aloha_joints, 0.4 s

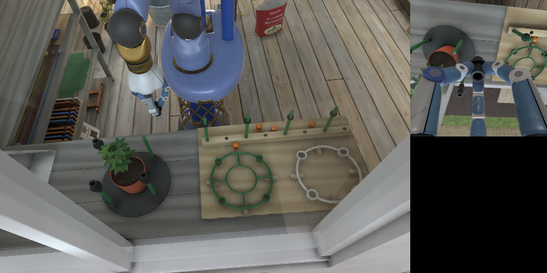R joints 15 4 0 107 0 69 -80, 419 -98 288, -1 0 -100, 42 91 0, 14, tips 0 -16 146, 13 7 146, -13 7 146. Torso joints 578. Base. Camera 920 60 887, -54 -3 -84, 5 100 -7
[0.264, 0.069, -0.003, 1.870, 0.003, 1.212, -1.403, 0.10, 0.000, -0.016, 0.146, 0.013, 0.007, 0.146, -0.013, 0.007, 0.146, 0.578, 0.000, 0.000, 0.000]

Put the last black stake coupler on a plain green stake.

[0.348, 0.218, -0.057, 1.825, 0.012, 1.103, -1.610, 0.00, 0.000, -0.006, 0.142, 0.002, -0.002, 0.139, -0.003, -0.001, 0.140, 0.578, 0.000, 0.000, 0.000]
